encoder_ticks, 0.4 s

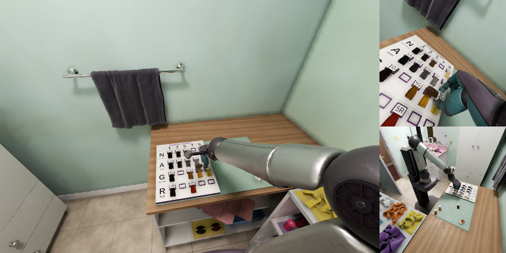R joints 67 10 76 124 -32 19 27, 464 48 84, -1 -1 -100, 100 9 -2, 9, tips 15 30 124, 15 63 125, 6 45 63, -10 43 56, -22 42 51. Torso joints 520. Base. Camera 27 148 639, 79 -6 -61, -7 -100 0
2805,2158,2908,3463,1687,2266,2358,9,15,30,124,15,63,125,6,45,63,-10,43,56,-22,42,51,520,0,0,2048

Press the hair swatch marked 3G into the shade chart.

2776,2554,3059,3356,1631,2453,1844,0,16,45,119,18,48,120,6,45,63,-10,43,56,-22,42,50,519,0,0,2048
